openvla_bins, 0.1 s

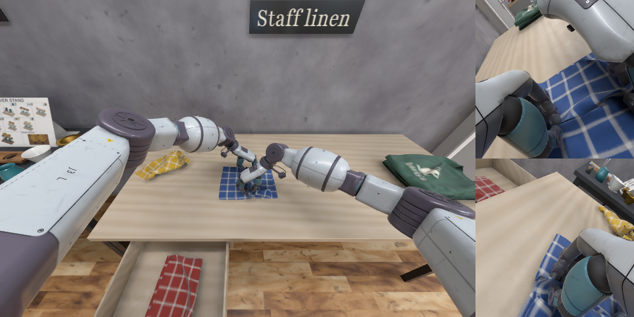R 59 163 798, 1 77 64, -100 3 -3, 3, tips 23 53 146, 30 73 151, 6 79 151. L 49 71 907, 1 77 64, -100 3 -2, 4, tips 23 -52 147, 30 -74 151, 6 -80 151. Base. Head 0 40. Camera 1457, 0 -76 -64

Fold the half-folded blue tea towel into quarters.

128 128 128 128 128 128 0 128 127 129 128 128 128 128 128 128 128 128 128 128 127 129 0 127 128 129 128 128 128 128 128 128 128 128 128 128 128
